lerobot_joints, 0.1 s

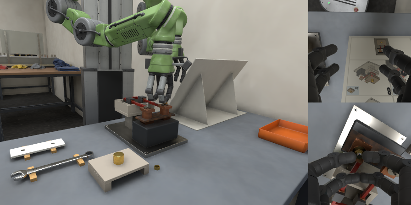R joints -32 -10 59 55 133 130 -148, 444 26 124, 1 0 -100, 67 -74 0, 7, tips 18 -12 130, 18 12 131, -18 6 129, -18 -6 129. L joints -2 -52 45 125 109 161 33, 249 190 168, 0 -1 -100, -20 98 0, 72, tips 18 44 146, 18 -44 147, -18 -44 147, -18 44 147. Torso joints 820. Base. Camera 948 -262 271, -86 45 -25, 46 89 5
{"right_j1.pos": -31.7, "right_j2.pos": -10.3, "right_j3.pos": 59.0, "right_j4.pos": 55.4, "right_j5.pos": 132.6, "right_j6.pos": 130.4, "right_j7.pos": -147.8, "right_grip.pos": 6, "right_thumb_x.pos": 18.0, "right_thumb_y.pos": -11.9, "right_thumb_z.pos": 130.2, "right_index_x.pos": 18.4, "right_index_y.pos": 11.5, "right_index_z.pos": 130.8, "right_middle_x.pos": -18.4, "right_middle_y.pos": 6.3, "right_middle_z.pos": 128.6, "right_ring_x.pos": -18.4, "right_ring_y.pos": -6.2, "right_ring_z.pos": 128.7, "left_j1.pos": -2.2, "left_j2.pos": -52.4, "left_j3.pos": 45.1, "left_j4.pos": 124.5, "left_j5.pos": 109.1, "left_j6.pos": 160.7, "left_j7.pos": 32.6, "left_grip.pos": 57, "left_thumb_x.pos": 18.4, "left_thumb_y.pos": 44.4, "left_thumb_z.pos": 146.1, "left_index_x.pos": 18.4, "left_index_y.pos": -43.9, "left_index_z.pos": 146.7, "left_middle_x.pos": -18.4, "left_middle_y.pos": -43.9, "left_middle_z.pos": 146.7, "left_ring_x.pos": -18.4, "left_ring_y.pos": 43.9, "left_ring_z.pos": 146.6, "t1.pos": 819.8, "forward.pos": 0.0, "left.pos": 0.0, "turn_left.pos": 0.0}

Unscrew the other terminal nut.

{"right_j1.pos": -31.8, "right_j2.pos": -10.1, "right_j3.pos": 58.8, "right_j4.pos": 55.0, "right_j5.pos": 132.5, "right_j6.pos": 130.4, "right_j7.pos": -148.0, "right_grip.pos": 6, "right_thumb_x.pos": 18.0, "right_thumb_y.pos": -12.9, "right_thumb_z.pos": 130.2, "right_index_x.pos": 18.4, "right_index_y.pos": 11.6, "right_index_z.pos": 130.8, "right_middle_x.pos": -18.4, "right_middle_y.pos": 6.3, "right_middle_z.pos": 128.6, "right_ring_x.pos": -18.4, "right_ring_y.pos": -6.2, "right_ring_z.pos": 128.7, "left_j1.pos": -2.1, "left_j2.pos": -52.4, "left_j3.pos": 45.1, "left_j4.pos": 124.5, "left_j5.pos": 109.1, "left_j6.pos": 160.7, "left_j7.pos": 32.5, "left_grip.pos": 58, "left_thumb_x.pos": 18.4, "left_thumb_y.pos": 43.8, "left_thumb_z.pos": 146.6, "left_index_x.pos": 18.4, "left_index_y.pos": -44.0, "left_index_z.pos": 146.4, "left_middle_x.pos": -18.4, "left_middle_y.pos": -44.0, "left_middle_z.pos": 146.4, "left_ring_x.pos": -18.4, "left_ring_y.pos": 44.0, "left_ring_z.pos": 146.4, "t1.pos": 819.7, "forward.pos": 0.0, "left.pos": 0.0, "turn_left.pos": 0.0}
